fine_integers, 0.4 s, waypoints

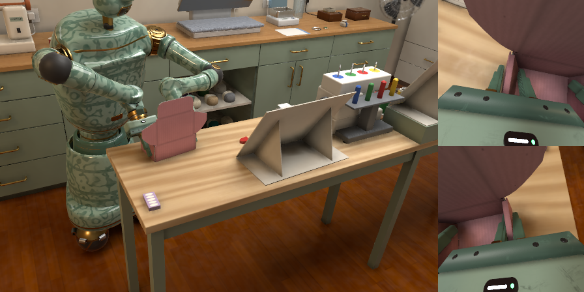R 577 -140 789, 67 -14 -72, -21 -98 0, 9. L 610 9 789, 66 -15 -73, -22 -97 0, 30. Base. Camera 1482 -847 1515, -55 65 -52, 74 67 5
57692,-14049,78896,28319,-3025,11326,900,61049,942,78897,28353,-3197,11085,3014,0,0,0

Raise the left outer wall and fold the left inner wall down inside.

57722,-14405,78807,28367,-3110,11260,0,61359,1493,78897,28402,-3131,11215,25,10,-14,1
